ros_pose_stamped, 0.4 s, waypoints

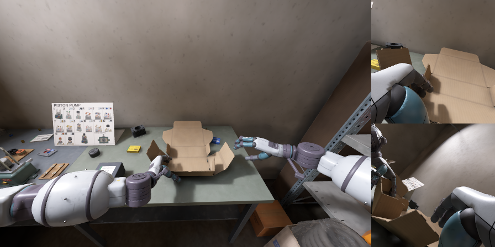R 685 -301 136, 42 52 -75, 29 70 65, 70, tips 21 13 153, 30 103 155, 6 103 155. L 637 65 64, 35 -58 -74, -89 -45 -7, 112, tips 21 8 153, 30 -124 155, 6 -124 155. Base. Head 0 33. Camera 216 -1 620, 84 0 -54, 0 -100 0
right_pose: {position: {x: 0.6845, y: -0.3009, z: 0.1357}, orientation: {x: 0.215, y: 0.909, z: 0.321, w: 0.154}}
right_gripper: {position: 0.0696}
right_thumb: {thumb_x: 0.0213, thumb_y: 0.0132, thumb_z: 0.1533}
right_index: {index_x: 0.0296, index_y: 0.1031, index_z: 0.1546}
right_middle: {middle_x: 0.0060, middle_y: 0.1033, middle_z: 0.1547}
left_pose: {position: {x: 0.6371, y: 0.0655, z: 0.0641}, orientation: {x: 0.785, y: -0.501, z: 0.325, w: 0.163}}
left_gripper: {position: 0.1118}
left_thumb: {thumb_x: 0.0214, thumb_y: 0.0082, thumb_z: 0.1534}
left_index: {index_x: 0.0299, index_y: -0.1238, index_z: 0.1549}
left_middle: {middle_x: 0.0056, middle_y: -0.1242, middle_z: 0.1548}
base: {forward: 0.0000, left: 0.0000, turn_left: 0.000}
head: {pan: -0.001, tilt: 0.575}

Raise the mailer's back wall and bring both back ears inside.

right_pose: {position: {x: 0.7164, y: -0.2582, z: 0.1839}, orientation: {x: 0.186, y: 0.947, z: 0.235, w: 0.111}}
right_gripper: {position: 0.0699}
right_thumb: {thumb_x: 0.0216, thumb_y: 0.0127, thumb_z: 0.1533}
right_index: {index_x: 0.0296, index_y: 0.1029, index_z: 0.1546}
right_middle: {middle_x: 0.0060, middle_y: 0.1026, middle_z: 0.1547}
left_pose: {position: {x: 0.6366, y: 0.0658, z: 0.0645}, orientation: {x: 0.788, y: -0.497, z: 0.322, w: 0.167}}
left_gripper: {position: 0.1116}
left_thumb: {thumb_x: 0.0214, thumb_y: 0.0080, thumb_z: 0.1534}
left_index: {index_x: 0.0298, index_y: -0.1230, index_z: 0.1549}
left_middle: {middle_x: 0.0055, middle_y: -0.1244, middle_z: 0.1548}
base: {forward: 0.0000, left: -0.0006, turn_left: 0.000}
